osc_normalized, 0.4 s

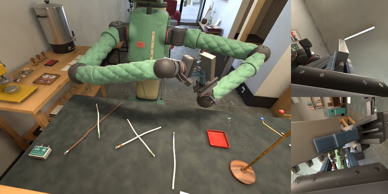R 622 331 1092, -46 87 -16, 11 -12 -99, 38. L 683 324 1120, 18 -32 93, -59 72 36, 22. Camera 1231 133 1407, -75 -8 -65, -14 99 3

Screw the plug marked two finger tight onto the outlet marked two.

[0.112, -0.148, -0.001, 0.000, 0.000, 0.001, 0.30, 0.004, -0.001, 0.003, 0.000, 0.000, 0.001, 1.00]
